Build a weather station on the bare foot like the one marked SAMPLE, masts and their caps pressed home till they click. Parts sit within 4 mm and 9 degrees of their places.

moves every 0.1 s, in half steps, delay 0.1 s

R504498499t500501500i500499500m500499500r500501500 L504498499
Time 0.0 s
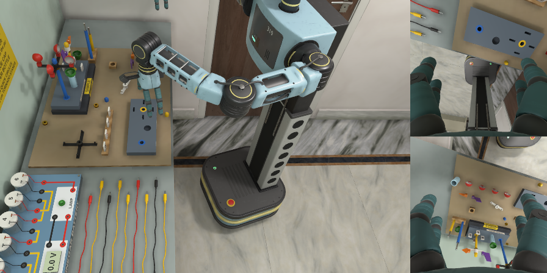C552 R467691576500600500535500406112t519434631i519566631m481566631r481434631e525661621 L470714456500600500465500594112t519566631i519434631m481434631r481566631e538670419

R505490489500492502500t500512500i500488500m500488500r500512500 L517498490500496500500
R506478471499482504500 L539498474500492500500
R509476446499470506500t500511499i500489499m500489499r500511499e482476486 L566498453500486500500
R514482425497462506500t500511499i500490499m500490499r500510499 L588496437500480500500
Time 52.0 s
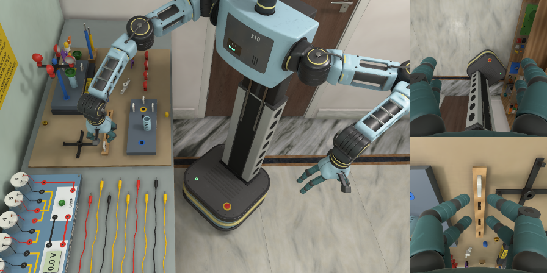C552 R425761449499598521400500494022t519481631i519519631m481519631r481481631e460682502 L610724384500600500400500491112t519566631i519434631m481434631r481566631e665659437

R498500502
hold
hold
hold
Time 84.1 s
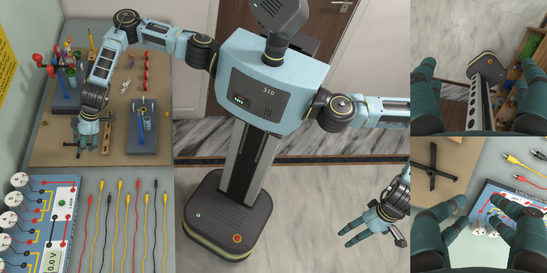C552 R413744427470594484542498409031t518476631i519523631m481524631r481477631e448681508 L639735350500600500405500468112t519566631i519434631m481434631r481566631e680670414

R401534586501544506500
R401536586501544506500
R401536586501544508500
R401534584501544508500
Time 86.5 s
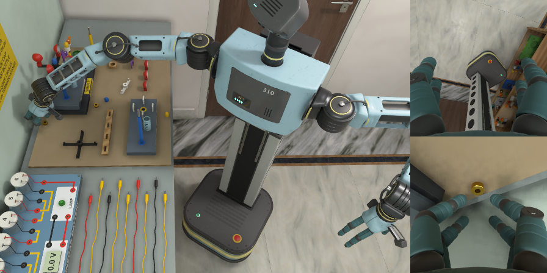C552 R356772477461590520456500410031t518476631i519523631m481524631r481477631e443688488 L638735350500600500405500468112t519566631i519434631m481434631r481566631e680670414

R502518502
hold
hold
hold
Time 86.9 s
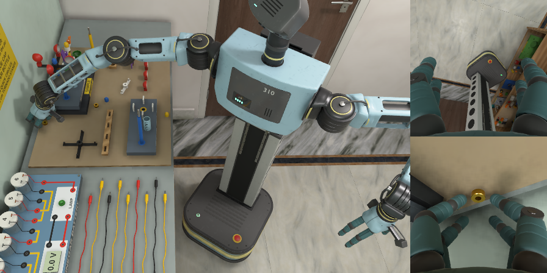C552 R356774477460590519456500410031t518476631i519523631m481524631r481477631e443691486 L639735350500600500405500468112t519566631i519434631m481434631r481566631e680670414

hold
R502504502498500500500t500501500i500497499m500496499r500504499
R502502502494500503500t500505499i500492498m500491498r500509498
Rt500508498i500487496m500486496r500513496
Rt500509498i500487496m500488496r500512496
Rt500499501i500504501m500505501r500495501
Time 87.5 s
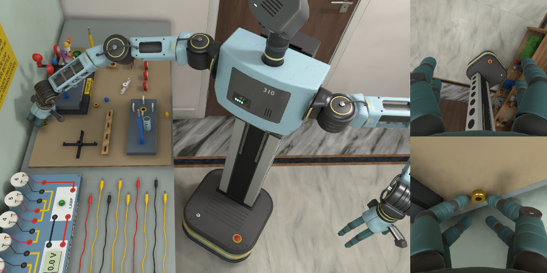C552 R357774477460590517456497410021t518480630i519517629m481516630r481484630e444690488 L639735350500600500405500468112t519566631i519434631m481434631r481566631e680670414

Ri500508503m500509503r500491503
Rt501496502i500510503
Rt501496502i500504501
R500500502t501495502
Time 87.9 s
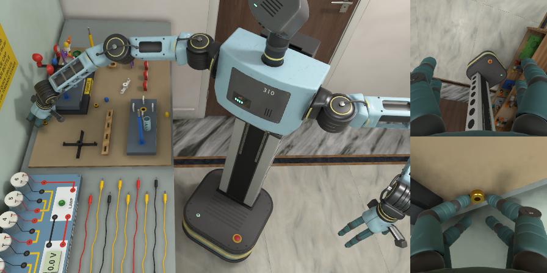C552 R357774476459590517456497410023t518481630i519520631m481519631r481481631e444690488 L639735350500600500405500468112t519566631i519434631m481434631r481566631e680670414

hold
hold
Rt500495501
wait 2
R503502504502500500500
R503502506506500497500
hold
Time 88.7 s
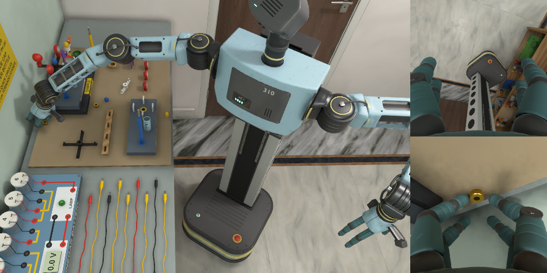C552 R357774476459590517456497410026t518479631i519521631m481521631r481480631e444690488 L639735350500600500405500468112t519566631i519434631m481434631r481566631e680670414

R501502506
hold
hold
hold
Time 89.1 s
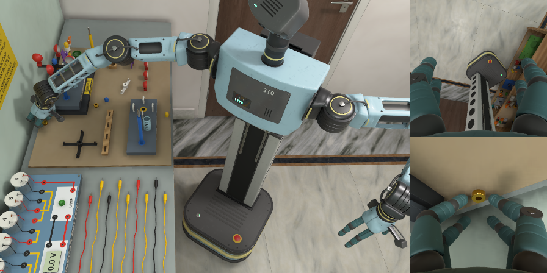C552 R357774477461590519456500410027t518478631i519521631m481521631r481480631e443690487 L639735350500600500405500468112t519566631i519434631m481434631r481566631e680670414

hold
Rt500504500i500496500m500495500r500505500
Rt500505500
Rt500506500i500496500m500495500r500505500
Rt500506500i500496500m500495500r500505500
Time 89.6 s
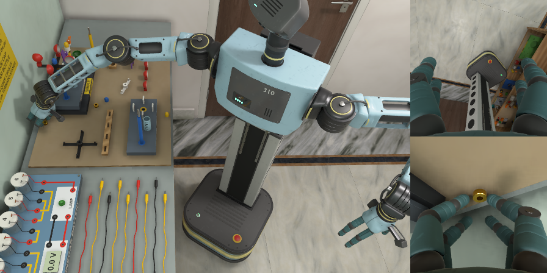C552 R357774477461590519455500410022t518481631i519518631m481517631r481483631e443690487 L639735350500600500405500468112t519566631i519434631m481434631r481566631e680670414

Rt500506500i500496500m500495500r500505500
Rt500506500i500496500m500495500r500505500
Rt500501499i500501500m500495500r500505500
Rm500495500r500505500
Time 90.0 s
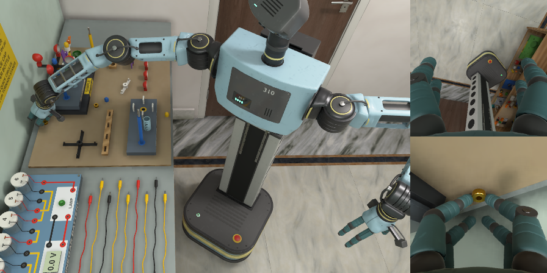C552 R357774477461590519456500410015t518485632i519517631m481511631r481489631e443690487 L639735350500600500405500468112t519566631i519434631m481434631r481566631e680670414

Rm500495500r500505500
Ri500499500
Rt500503499i500497499m500498498r500502498
Rm500498498
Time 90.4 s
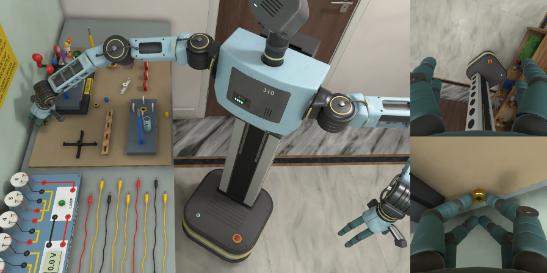C552 R357774477461590519456500410016t518484631i519517631m481507632r481493631e443690487 L639735350500600500405500468112t519566631i519434631m481434631r481566631e680670414

hold
Rr500502499
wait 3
R502498500
R502496500
hold
hold
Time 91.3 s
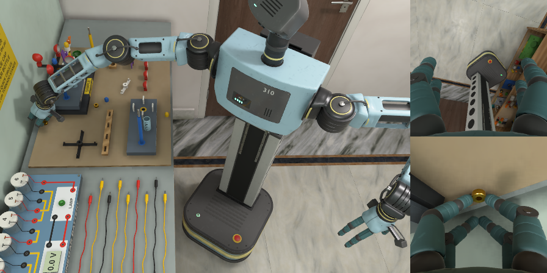C552 R357774477461590519456500410015t518485631i519516631m481507630r481493630e443690487 L638735350500600500405500468112t519566631i519434631m481434631r481566631e680670414

hold
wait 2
R502496500
hold
hold
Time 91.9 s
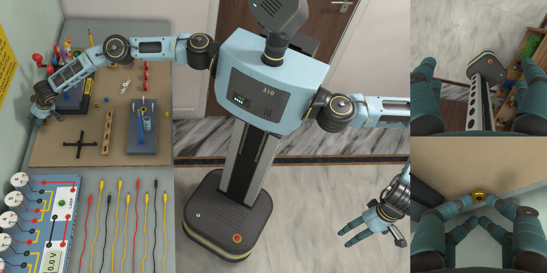C552 R357774477461590519456500410015t518485631i519516631m481507630r481493630e443690487 L638735350500600500405500468112t519566631i519434631m481434631r481566631e680670414

hold
R502488502500498500500
R504478499500494500500
R513470494500480500500
R526468486500466500500
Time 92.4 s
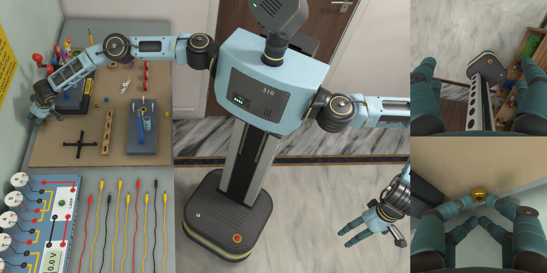C552 R357772477460590519457500410015t518485631i519516631m481507630r481493630e443689489 L638735350500600500405500468112t519566631i519434631m481434631r481566631e680670414

R538474481500454500500
R545482476500450500500
R549492471500450500500
R551498471500450500500
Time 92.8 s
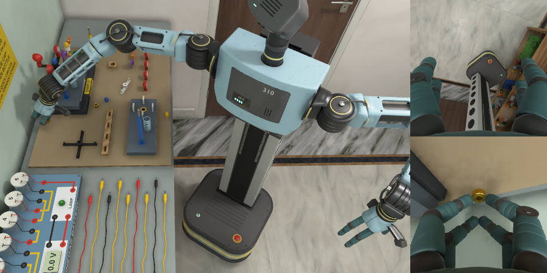C552 R362768474457590510478500402015t518485631i519516631m481507630r481493630e446684500 L638735350500600500405500468112t519566631i519434631m481434631r481566631e680670414

R551502471498450500500
R551506473498448500500
R549512473500448498500
R545518476500450498500
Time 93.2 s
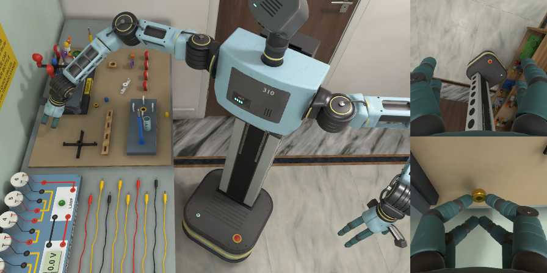C552 R370768468456590497507500400015t518485631i519516631m481507630r481493630e449684510 L638735350500600500405500468112t519566631i519434631m481434631r481566631e680670414

R532526483500462498500
R519528489500476500500
R508522497
hold
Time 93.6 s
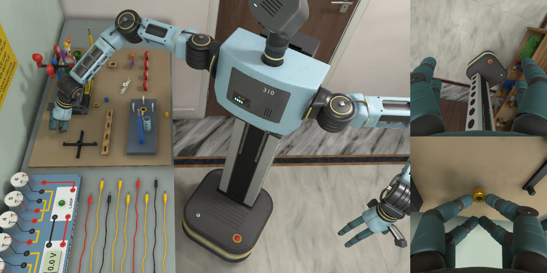C552 R376772465458590487530500405015t518485631i519516631m481507630r481493630e450684512 L639735350500600500405500468112t519566631i519434631m481434631r481566631e680670414

hold
hold
hold
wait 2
R502500500
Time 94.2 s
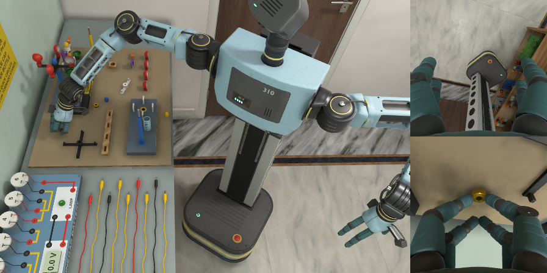C552 R376774464458590486532500405015t518485631i519516631m481507630r481493630e450684512 L638735350500600500405500468112t519566631i519434631m481434631r481566631e680670414

hold
R502500500
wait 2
Rt500501500i500498500m500499500r500501500
Rt500501500i500501500m500501500r500501500
Rt500498500i500502500m500502500r500498500
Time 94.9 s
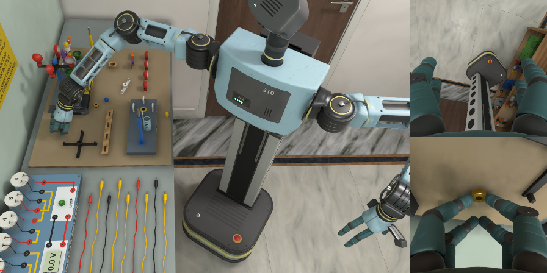C552 R376774464458590486532500405016t518485631i519517631m481507630r481493630e450684511 L638735350500600500405500468112t519566631i519434631m481434631r481566631e680670414

Rt500496500i500504500m500504500r500496500
Rt500490500i500509500m500514500r500486500
Rt500494500i500506500m500514500r500486500
Ri500502500m500511500
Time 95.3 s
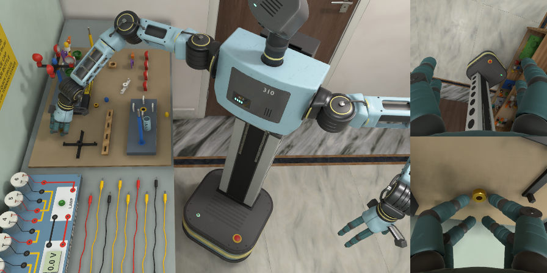C552 R376774464458590486532500405028t518478631i519523631m481515631r481485631e450684511 L638735350500600500405500468112t519566631i519434631m481434631r481566631e680670414

Rr500494500
R498500500503500492500i500499500
R496500501507500477500
R494500499511500464500t500499500
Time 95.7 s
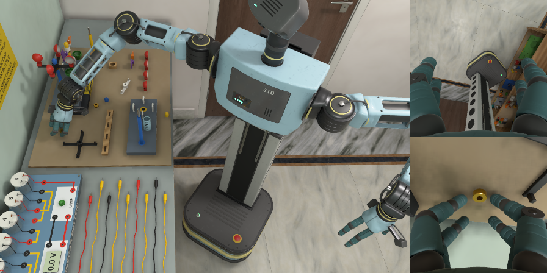C552 R376774465460591487532500405030t518477631i519523631m481523631r481477631e450684511 L639735350500600500405500468112t519566631i519434631m481434631r481566631e680670414

R494498497514500458500
R494498497516500455500
R494498497516500453500
R497498494511500462500
